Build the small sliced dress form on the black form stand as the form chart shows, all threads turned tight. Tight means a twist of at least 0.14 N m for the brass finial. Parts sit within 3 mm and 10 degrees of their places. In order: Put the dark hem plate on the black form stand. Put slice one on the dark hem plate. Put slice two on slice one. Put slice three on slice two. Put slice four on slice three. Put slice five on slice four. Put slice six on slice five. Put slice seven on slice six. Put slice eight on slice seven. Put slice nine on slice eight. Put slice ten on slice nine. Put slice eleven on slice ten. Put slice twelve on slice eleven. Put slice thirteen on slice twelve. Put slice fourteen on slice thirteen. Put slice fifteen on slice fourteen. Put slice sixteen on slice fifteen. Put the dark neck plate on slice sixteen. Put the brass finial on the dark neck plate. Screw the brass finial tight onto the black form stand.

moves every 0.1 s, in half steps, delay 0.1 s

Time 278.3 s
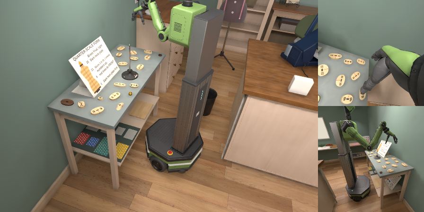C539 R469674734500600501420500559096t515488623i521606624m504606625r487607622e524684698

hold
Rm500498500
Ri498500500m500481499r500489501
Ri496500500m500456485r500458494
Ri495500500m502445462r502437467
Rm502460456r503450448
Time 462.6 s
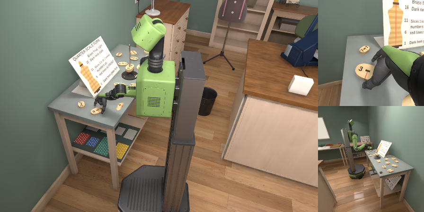C539 R418751542462587470436498577053t514500624i515593625m506543574r490541566e524723554

hold
hold
R500500500
Rt500505500i500496500
Rt500513500i500489500
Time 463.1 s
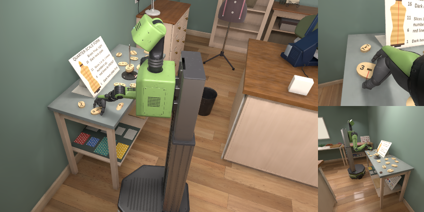C539 R418752541462587469436499577052t515501624i515592626m506543574r490541566e524724553

Rt500513500i500489500
Rt500513500i500489500
Rt499511500i500488500
Rt499499500i500499500
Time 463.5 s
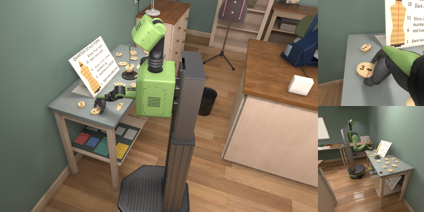C539 R418752541462587469436499577034t516512625i514580626m506543574r490541566e524724553

Rt500504500i501496500m500500499
Rt500508499i502491499m500500497r500500497
R499496502t500511499i501489499
R499474502502502501500m500500497r500500497
R503448503503502503500t500513499i501488498m500500497r500500497
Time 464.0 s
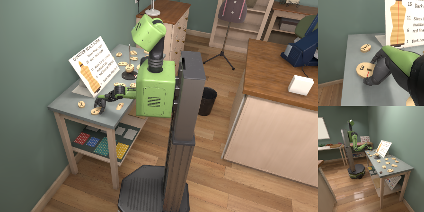C539 R418752541462588470436499577034t515513624i515580626m506543571r490541563e524723554

R519440516508498507500m500500497
R533446530510492508500m500500497r500500497
R540460530509486505500
R535470520506482502500m500500497r500501497
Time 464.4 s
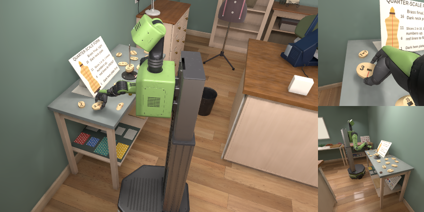C539 R422740546459587473434492575034t515513624i515579625m506543567r490541560e527709573

R529478509503480499500
R523482501502478494500m500500497r500501498
R519486496501478492500
R515488495502478490500t502513499m500501498r500501499
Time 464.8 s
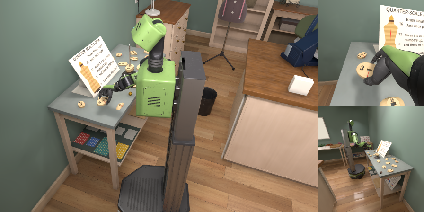C539 R428736547464588470424491564034t515513624i515579625m506544564r490542557e521682593

R508492497502484490500
R503494497503488493500
hold
R500498500501496498500
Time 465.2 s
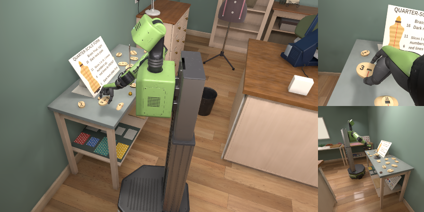C539 R430735546473591468417495555034t516513625i515579625m506544563r490543556e511666600

hold
hold
hold
R500494500e504498500
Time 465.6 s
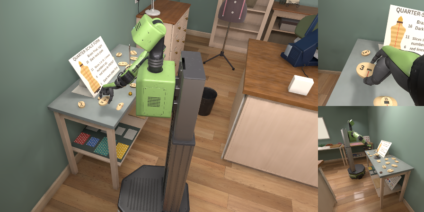C539 R430735546474591468416495554034t516513625i515579625m506544563r490543556e509665600

R502486501e504490500
R500474500e503478499
R500464500e500466500
R500454500e497454501
